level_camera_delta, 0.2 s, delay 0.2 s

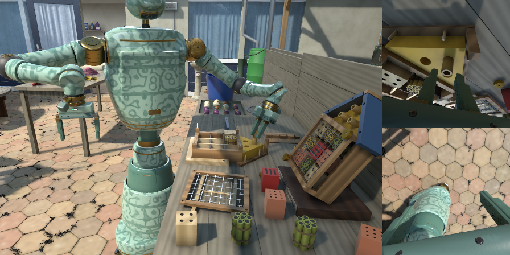R -401 350 867, -1 100 0, -98 0 -19, 110. L 295 417 1071, -40 90 -19, 42 0 -91, 29. Base. Camera 514, 0 34 94, 100 -1 0

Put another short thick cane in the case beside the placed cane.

R500500500 L508463535502519493500 B500500500
